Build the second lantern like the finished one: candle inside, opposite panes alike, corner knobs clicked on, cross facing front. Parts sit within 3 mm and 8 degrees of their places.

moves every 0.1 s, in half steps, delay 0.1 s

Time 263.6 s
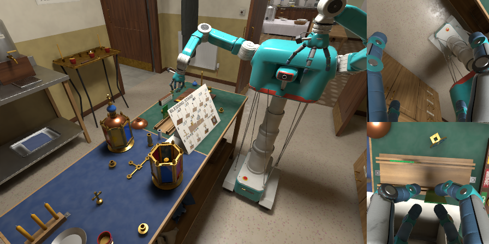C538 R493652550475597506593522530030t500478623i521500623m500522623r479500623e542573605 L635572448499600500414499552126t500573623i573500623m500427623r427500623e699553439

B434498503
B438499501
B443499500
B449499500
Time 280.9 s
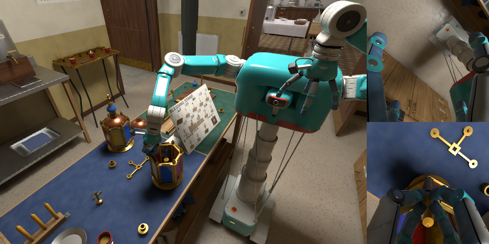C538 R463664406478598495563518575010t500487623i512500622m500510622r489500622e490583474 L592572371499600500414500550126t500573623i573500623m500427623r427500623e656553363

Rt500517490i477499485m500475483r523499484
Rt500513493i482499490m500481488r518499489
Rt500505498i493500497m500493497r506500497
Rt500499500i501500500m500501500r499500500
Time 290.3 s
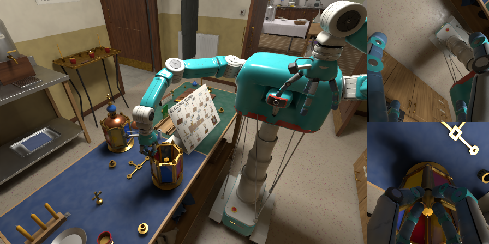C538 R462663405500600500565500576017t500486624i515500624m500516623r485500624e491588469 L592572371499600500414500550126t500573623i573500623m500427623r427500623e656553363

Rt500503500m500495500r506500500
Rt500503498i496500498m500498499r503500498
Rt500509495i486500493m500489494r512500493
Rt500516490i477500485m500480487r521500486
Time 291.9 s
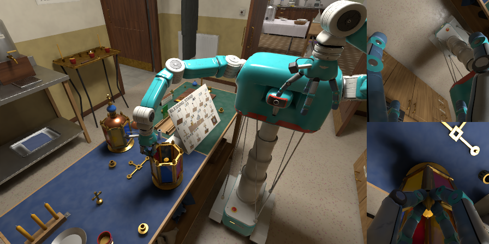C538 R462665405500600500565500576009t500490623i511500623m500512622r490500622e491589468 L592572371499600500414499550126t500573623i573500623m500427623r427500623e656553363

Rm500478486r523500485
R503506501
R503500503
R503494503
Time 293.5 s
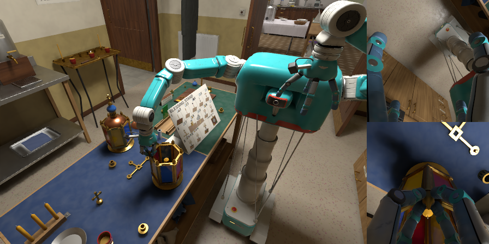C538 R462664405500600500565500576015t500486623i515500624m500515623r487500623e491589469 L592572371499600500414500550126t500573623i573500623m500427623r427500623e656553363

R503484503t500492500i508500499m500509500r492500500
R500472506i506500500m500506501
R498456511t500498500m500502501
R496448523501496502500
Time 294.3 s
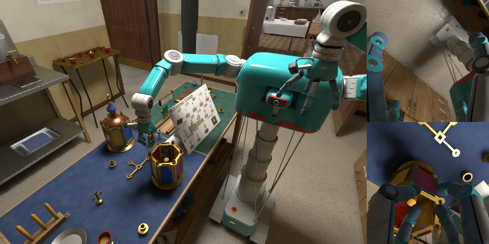C538 R459653420498600504557498582030t500479623i522500623m500522623r478500623e488580484 L592572371499600500414500550126t500573623i573500623m500427623r427500623e656553363

R477498607508480503500
R478496605507480502500
R478498605509480501500
R477500607510480503500
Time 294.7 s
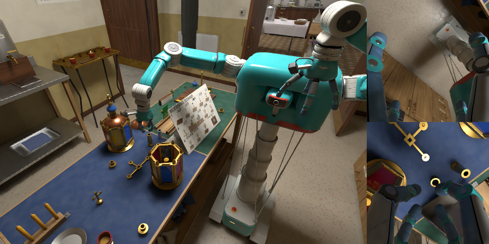C538 R453652443494599508544495590030t500479623i522500623m500522623r478500623e489577501 L592572371499600500414500550126t500573623i573500623m500427623r427500623e656553363

R477500607510480503500
R478498605509480501500
R479498600509480501500
R481498591509482501500
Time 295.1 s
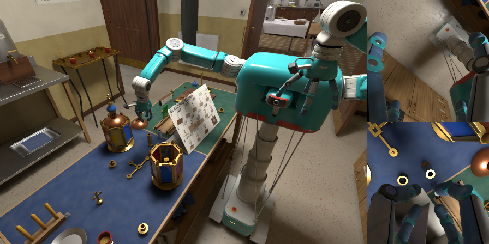C538 R447653465491599514530489595030t500479623i522500623m500522623r478500623e492575516 L592572371499600500414500550126t500573623i573500623m500427623r427500623e656553363

R484498570507486502500
R490498547504492500500
R496498523
hold
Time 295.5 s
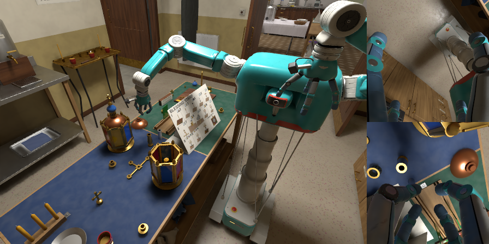C538 R444653479489598517522485597030t500479623i522500623m500522623r478500623e494575522 L592572371499600500414500550126t500573623i573500623m500427623r427500623e656553363

hold
hold
B498500499
R500496500500498500500 B494500499
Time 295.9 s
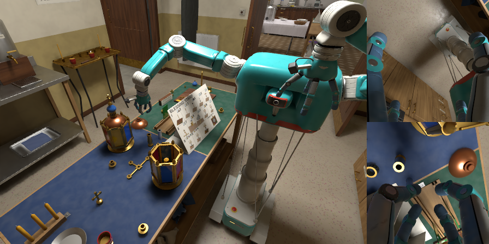C538 R444653479489598518522485596030t500479623i522500623m500522623r478500623e494575522 L592572371499600500414500550126t500573623i573500623m500427623r427500623e656553363

B487500499
R503496503 B479500499
B472500499
B466500499
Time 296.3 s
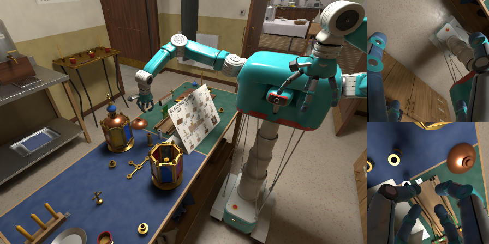C538 R447653485489598518521485597030t500479623i522500623m500522623r478500623e497575527 L596572377499600500414500550126t500573623i573500623m500427623r427500623e659553368

B460500499
B453500499
B448500498
L505496507 B443500498
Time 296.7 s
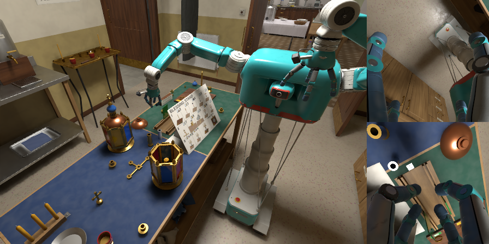C538 R457653501489598518521485597030t500479623i522500623m500522623r478500623e505575541 L605572392499600500414500550126t500573623i573500623m500427623r427500623e667553383

L504496505 B439500498
B435501498
B432501498
B429500499
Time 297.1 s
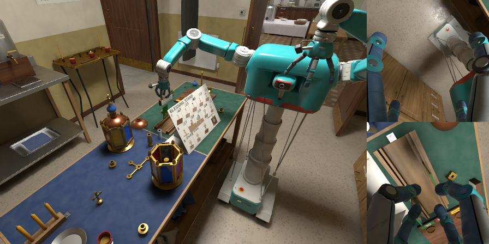C538 R470653525489598518521485597030t500479623i522500623m500522623r478500623e519575565 L618572416499600500414500551126t500573623i573500623m500427623r427500623e680553405

B428500500
B428500500
B428500500
B428500499
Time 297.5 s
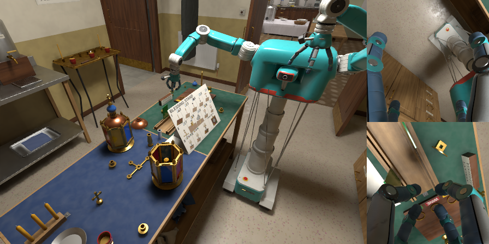C538 R488653555489598518521485597030t500479623i522500623m500522623r478500623e539575598 L636572447499600500414500551126t500573623i573500623m500427623r427500623e700553439

B431500499
B433500499
B436500499
B440500499
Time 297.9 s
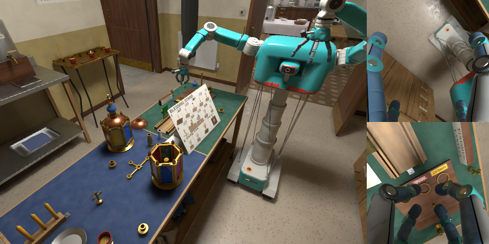C538 R503653581489598517521485597030t500479623i522500623m500522623r478500623e553575624 L651572472499600500414500551126t500573623i573500623m500427623r427500623e715553464

B444500499
B448500499
B455500499
B461501499
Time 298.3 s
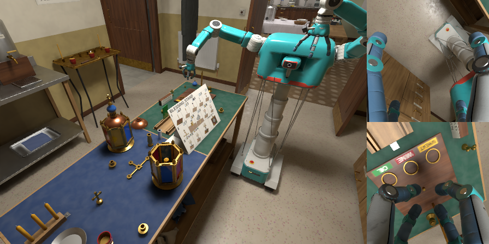C538 R515653601489598517521485597030t500479623i522500623m500522623r478500623e565575643 L663572492499600499414500551126t500573623i573500623m500427623r427500623e726553483

B467501499
B474500500
B481500500
B489500500
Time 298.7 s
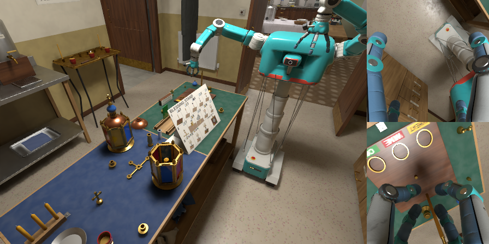C538 R521653611489598517522485596030t500479623i522500623m500522623r478500623e570575652 L668572502499600499414500551126t500573623i573500623m500427623r427500623e731553492

hold
hold
hold
hold
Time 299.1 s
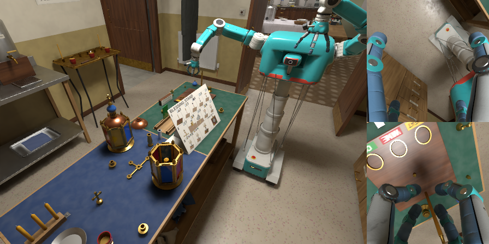C538 R521653612489598518522485596030t500479623i522500623m500522623r478500623e571575655 L669572502499600500414500551126t500573623i573500623m500427623r427500623e732553494

hold
hold
hold
hold
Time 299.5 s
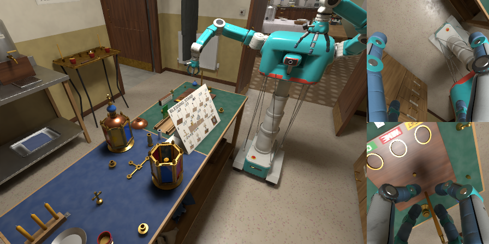C538 R521653612489598518522485596030t500479623i522500623m500522623r478500623e571575654 L669572503499600500414500551126t500573623i573500623m500427623r427500623e732553494

hold
R501498504
R498504516
R493514533
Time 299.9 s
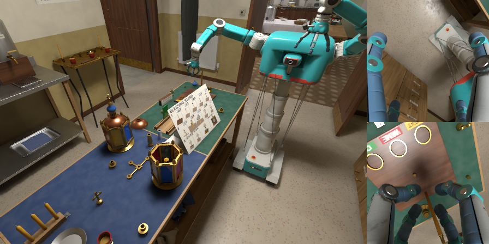C538 R521653613489598518522485596030t500479623i522500623m500522623r478500623e572575655 L669572503499600500414500551126t500573623i573500623m500427623r427500623e732553494

R489524556
R488532573
R485538583
R484540587
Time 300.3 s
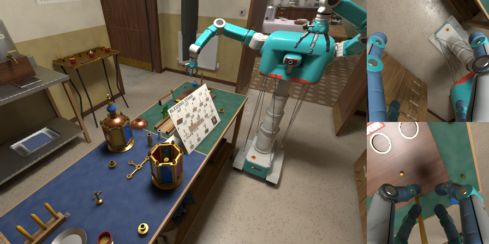C538 R518661627489598517522485596030t500479623i522500623m500522623r478500623e573575659 L669572503499600500414500551126t500573623i573500623m500427623r427500623e732553494

R483540590
R481540591
R482542588
R484546586
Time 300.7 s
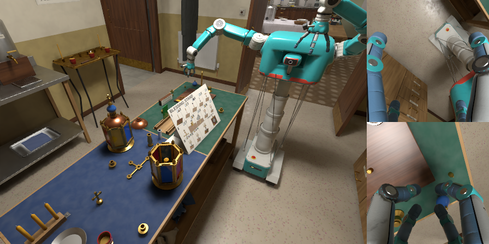C538 R513670647489598518522485596030t500479623i522500623m500522623r478500623e574577662 L669572503499600500414499551126t500573623i573500623m500427623r427500623e732553494

R485552583
R483556579
R486564574
R488570564
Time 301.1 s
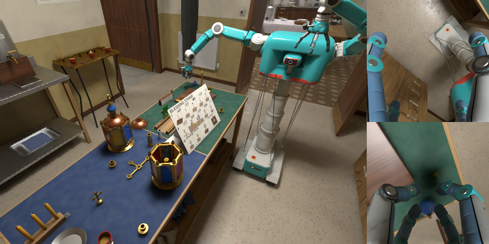C538 R510683664489598518522485596030t500479623i522500623m500522623r478500623e571584659 L669572503499600500414499551126t500573623i573500623m500427623r427500623e732553494

R491574549
R491570533
R496556519
R500538506
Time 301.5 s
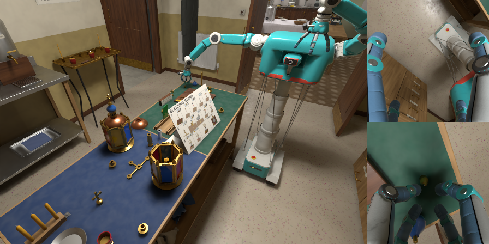C538 R508697672489598518522485596030t500479623i522500623m500522623r478500623e569596655 L669572503499600500414500551126t500573623i573500623m500427623r427500623e732553494

R501518502
hold
hold
hold
R498510501500502500500
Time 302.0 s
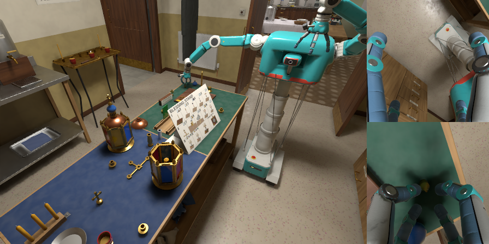C538 R508701672489598518522485596030t500479623i522500623m500522623r478500623e568601654 L669572503499600500414500551126t500573623i573500623m500427623r427500623e732553494

R496524500
R497528499
R498524501
R500520500
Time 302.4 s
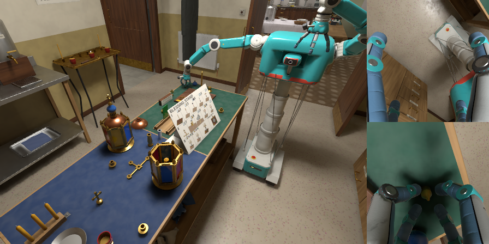C538 R507706672489598518523485596030t500479623i522500623m500522623r478500623e568607653 L669572503499600500414500551126t500573623i573500623m500427623r427500623e732553494

R502516499
R503508501
hold
hold
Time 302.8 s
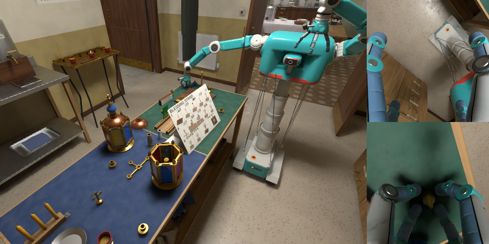C538 R507709672489598518523485596030t500479623i522500623m500522623r478500623e569611652 L669572503499600500414500551126t500573623i573500623m500427623r427500623e732553494

Rt500504500i496500500m500496500r504500500
Ri495500500m500495500
R499498503t500504500i495500500r505500500
Rt500504500i495500500m500495500r505500500
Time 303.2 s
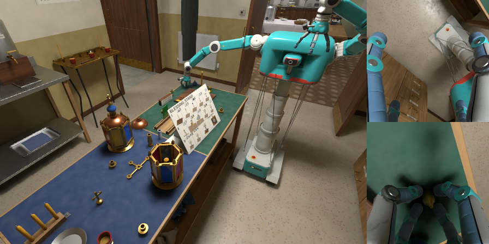C538 R507709672489598518523485596022t500482623i518500623m500518623r482500623e569612652 L669572503499600500414500551126t500573623i573500623m500427623r427500623e732553494

Rt500504500i495500500m500495500r505500500
Rt500504500i495500500m500495500r505500500
Rt500504500i495500500m500495500r505500500
Ri494500500r505500500
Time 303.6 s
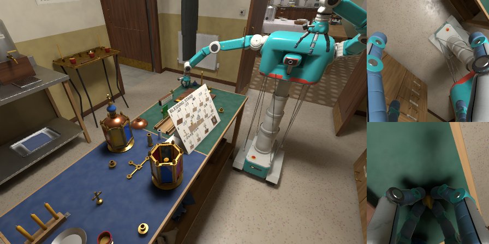C538 R507709672489598518523485596014t500486623i514500624m500514624r486500624e569612652 L669572503499600500414500551126t500573623i573500623m500427623r427500623e732553494

Rt500503498i494500497m500494497r505500497
Rt500510494i485500491m500484491r515500491
Rt500516490i476500483m500476484r523500484
Rt500517490i475500483m500475483r525500483
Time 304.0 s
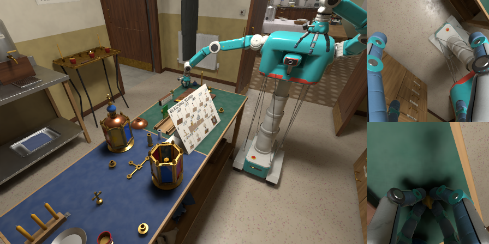C538 R507709672489598518523485596011t500488622i512500623m500512623r488500623e569612652 L669572503499600500414500551126t500573623i573500623m500427623r427500623e732553494

R500496500
R500486500i477500484
R500474500t500515491r524500484
R503456501
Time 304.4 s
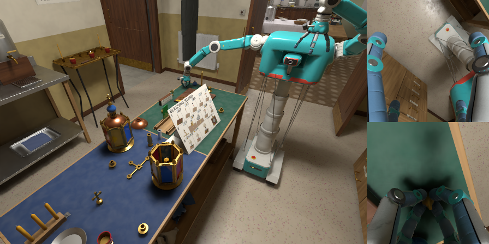C538 R507707672489598518523485596010t500489622i511500622m500512623r488500623e569609652 L669572503499600500414500551126t500573623i573500623m500427623r427500623e732553494

R506440498
R506420487e500412511 Le500500500
R511408474
R520406458
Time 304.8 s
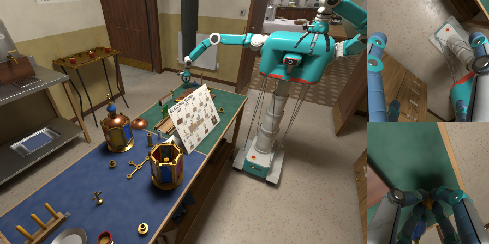C538 R508691669489598518523485596010t500489622i511500622m500512623r488500623e569591655 L669572503499600500414500551126t500573623i573500623m500427623r427500623e732553494

R528412444500498500500
R530424433
R533434423
R534444416500498500500
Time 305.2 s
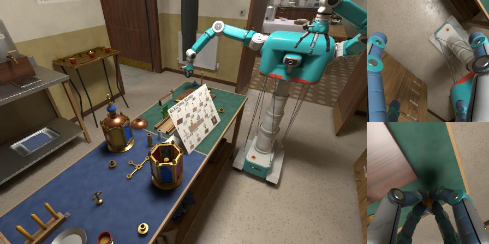C538 R515674654488598517522485596010t500489622i511500622m500512623r488500623e575577663 L669572503499600500414500551126t500573623i573500623m500427623r427500623e732553494

R535448414
R535452412
R536454411499498498500
R538456410
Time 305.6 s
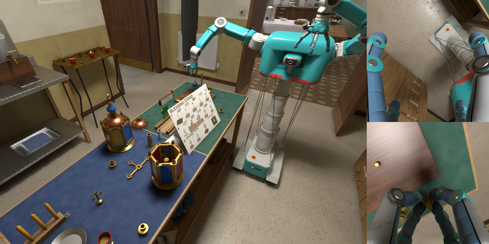C538 R522665637488598517521485597010t500489622i511500622m500512623r488500623e577574665 L669572503499600500414500551126t500573623i573500623m500427623r427500623e732553494

R538456410500498500500
R535458414
R532462421500498500500
R525470441
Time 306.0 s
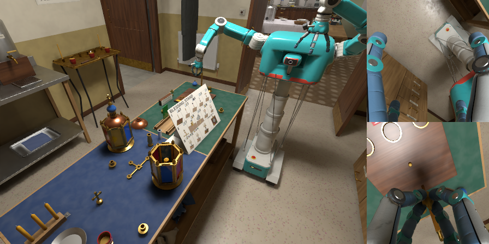C538 R531655616488598517519485597010t500489622i511500622m500512623r488500623e575573662 L669572503499600500414500551126t500573623i573500623m500427623r427500623e732553494

R515480462
R508488482
hold
Ri478500486m499475483
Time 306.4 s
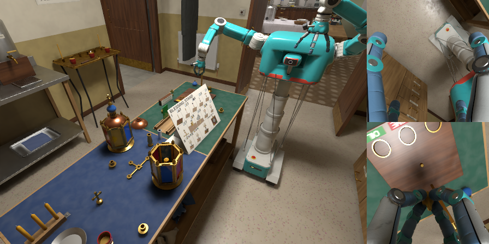C538 R533653611488598517519485597010t500489622i511500622m500512623r488500623e574573660 L669572503499600500414500551126t500573623i573500623m500427623r427500623e732553494

hold
hold
hold
hold
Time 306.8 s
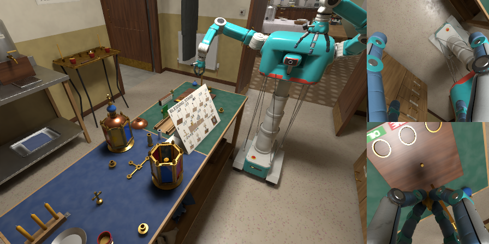C538 R533653611488598517519485597010t500489622i511500622m500512623r488500623e574573660 L669572503499600500414500551126t500573623i573500623m500427623r427500623e732553494

R501498502m499475482r524501483
Rm499475482
R501498502m499475483
Rm499475483
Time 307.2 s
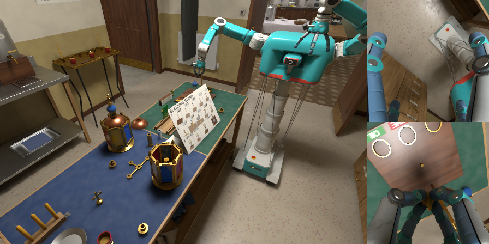C538 R533653611488598517519485597010t500488622i512500622m500512623r488500622e574573660 L669572503499600500414500551126t500573623i573500623m500427623r427500623e732553494

Rm499475483
Rm499475483 B501500500
Rm499475483 B506500500
Rm498475483 B513500500
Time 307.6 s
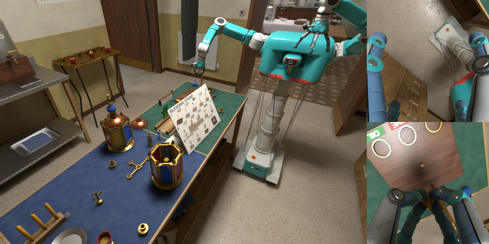C538 R533653611488598517519485597010t500488622i512500622m500512623r488500622e574573660 L669572502499600499414500551126t500573623i573500623m500427623r427500623e732553494

Rm498475483r524501484 B520500500
Rm498475483r524501484 B526500500
Rm498475483r524501484 B532500500
Rm498475483r524501484 B539500500
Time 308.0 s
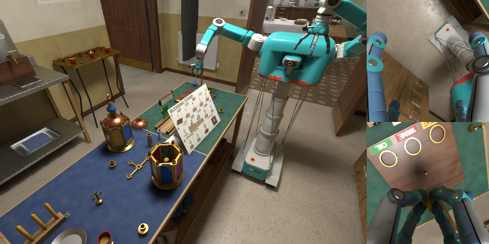C538 R527653601488598517519485597010t500488622i512500622m500512623r488500622e568573649 L663572492499600499414500551126t500573623i573500623m500427623r427500623e726553484

Rm498475483r524501484 B545500500
Rm498475483r524501484 B550500500
Rm498475483r524501484 B555500500
Rm498475483r524501484 B559500500
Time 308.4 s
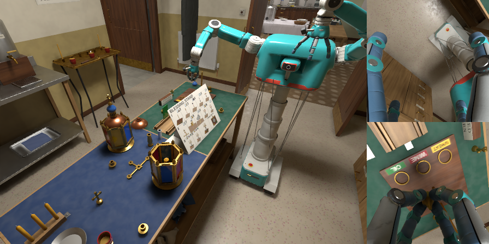C538 R517653585488598517519485597010t500488622i512500622m500512623r488500622e560573636 L653572476499600500414500551126t500573623i573500623m500427623r427500623e718553471

Rm498475483r524501484 B563500500
Rm498475483r524501484 B567500500
Rm498475483r524501484 B569500500
Rm498475483r524501484 B571500500
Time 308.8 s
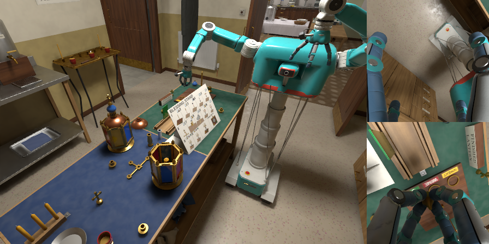C538 R501653557488598517519485597010t500488622i512500622m500512623r488500622e542573606 L637572449499600500414500551126t500573623i573500623m500427623r427500623e700553441

Ri478501486m498475483r524501484 B572500500
Ri478501486m498475483r524501484 B572500500
Ri478501486m498475483r524501484 B572500500
Ri478501486m498475483r524501484 B572500500
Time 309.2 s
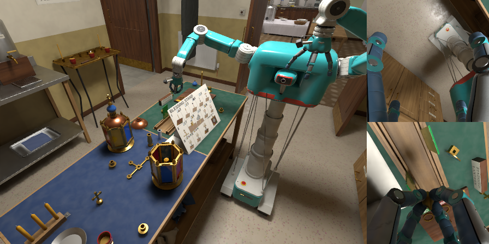C538 R487653534488598517519485597010t500488622i512500622m500512623r488500622e530573586 L623572425499600500414500551126t500573623i573500623m500427623r427500623e689553420

Ri478501486m498475483r524501484 B570500500
Ri478501486m498475483r524501484 B567500500
Ri478501486m498475483r524501484 B564500500
Ri478501486m498475483r524501484 B561500500
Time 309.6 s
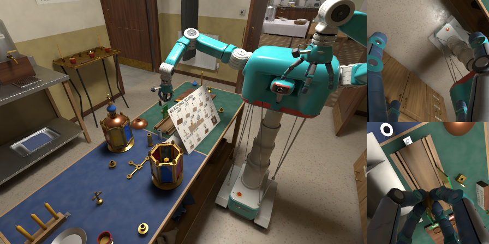C538 R470653505488598517519485597010t500488622i512500622m500512623r488500622e511573554 L606572396499600500414500551126t500573623i573500623m500427623r427500623e669553388

Ri478501486m498475483r524501484 B558500500
Ri478501486m498475483r524501484 B553500500
Ri478501486m498475483r524501484 B549500500
Ri478501486m498475483r524501484 B543500500
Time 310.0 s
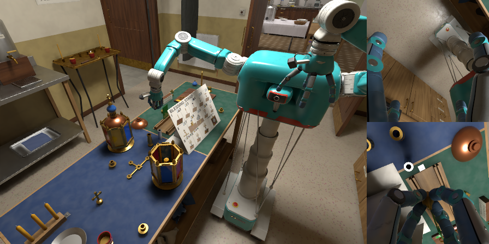C538 R458653484488598517519485597010t500488622i512500622m500512623r488500622e499573533 L594572376499600500414500551126t500573623i573500623m500427623r427500623e657553368

Rt499515491i478501486m498475483r524501484 B537500500
Rt499515491i478501486m498475483r524501484 B530500500
Rt499515491i478501486m498475483r524501484 B524500500
Rt499515491i478501486m498475483r524501484 B517500500
